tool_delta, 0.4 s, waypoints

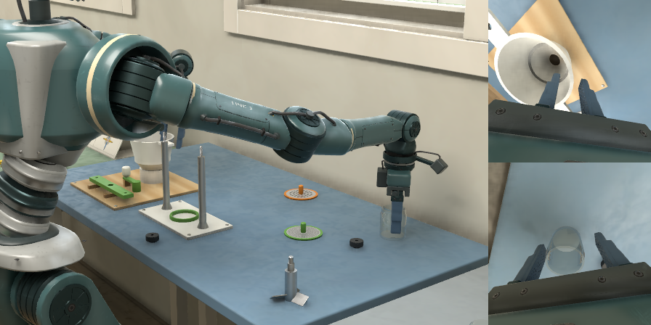R 320 617 1639, -1 100 0, -18 0 -98, 80. L -193 543 2028, -15 99 4, 97 16 -20, 32. Base. Camera 658, 0 28 96, 100 1 0

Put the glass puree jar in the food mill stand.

R493493498500500500500 L499500499500500501500 B500500500
